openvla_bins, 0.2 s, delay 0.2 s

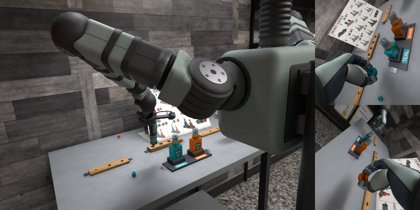R 333 64 988, 7 97 24, -97 12 -22, 21, tips 13 21 104, 20 55 105, 6 56 105, -8 34 48. L -16 137 779, 7 97 23, 2 23 -97, 21, tips 13 -22 105, 20 -56 105, 6 -54 105, -8 -35 47. Base. Camera 451, -7 -97 -24

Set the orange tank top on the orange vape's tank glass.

129 128 128 128 128 128 21 128 128 128 128 128 128 128 128 128 128 129 127 154 117 140 127 116 126 19 128 128 128 128 128 128 128 128 128 128 128 128 128 128 128
